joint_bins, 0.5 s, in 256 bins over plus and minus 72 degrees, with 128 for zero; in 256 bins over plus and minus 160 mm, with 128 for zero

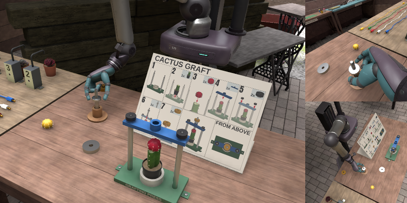R joints 65 62 4 126 -42 -60 50, 382 -244 911, 62 36 -69, 51 -86 0, 30, tips 15 16 125, 15 77 126, 6 43 74, -10 40 66, -21 39 59. Torso joints 813. Base. Camera 1140 333 1479, -78 -35 -52, -44 90 5

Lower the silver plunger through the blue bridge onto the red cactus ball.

128 128 128 128 128 127 127 10 128 132 128 128 121 127 128 128 128 128 128 128 128 128 128 128 128 128 128
